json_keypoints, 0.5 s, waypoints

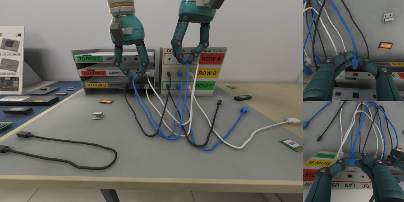R 521 -103 157, 9 8 -99, -18 98 7, 8, tips 0 -16 145, 12 8 146, -12 9 147. L 520 52 108, 12 -9 -99, 14 99 -8, 8, tips 0 17 145, 12 -6 146, -12 -10 146. Base. Head 0 29. Camera 193 0 189, 88 0 -48, 0 -100 0
{"right": {"points": [510.8, -112.7, 275.7, 523.7, -116.3, 155.7, 518.6, -88.9, 157.5], "thumb": [0.0, -16.3, 145.2], "index": [11.5, 8.3, 146.3], "middle": [-11.5, 9.2, 147.3]}, "left": {"points": [505.5, 63.7, 226.2, 522.3, 66.0, 106.6, 518.5, 38.6, 108.8], "thumb": [0.0, 16.8, 145.0], "index": [11.5, -6.4, 146.2], "middle": [-11.5, -9.6, 146.5]}, "base": [0.0, 0.0, 0.000], "head": [-0.001, 0.499]}

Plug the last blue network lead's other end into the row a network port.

{"right": {"points": [534.9, -113.5, 276.2, 545.2, -112.2, 156.3, 541.4, -92.7, 157.8], "thumb": [0.0, -7.1, 142.0], "index": [11.5, 2.3, 144.0], "middle": [-11.5, 0.2, 143.4]}, "left": {"points": [525.9, 63.6, 225.9, 543.2, 61.0, 106.7, 540.5, 41.3, 108.4], "thumb": [0.0, 8.6, 142.0], "index": [11.5, 0.5, 143.3], "middle": [-11.5, -2.6, 143.5]}}
